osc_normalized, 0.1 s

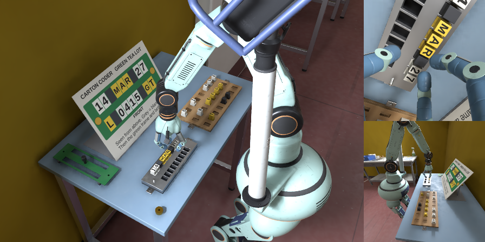R 280 220 80, 0 1 -100, 98 21 0, 31, tips 0 -40 146, 14 8 146, -13 8 146. Base. Camera -329 809 1049, 48 -52 -71, -74 -68 0

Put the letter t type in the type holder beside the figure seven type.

[0.014, -0.150, 0.001, 0.000, 0.000, 0.000, 0.56, 0.000, 0.000, 0.000, 0.000, 0.000, 0.000, 0.000, 0.000, 0.000, 0.000, 0.000, 0.000]
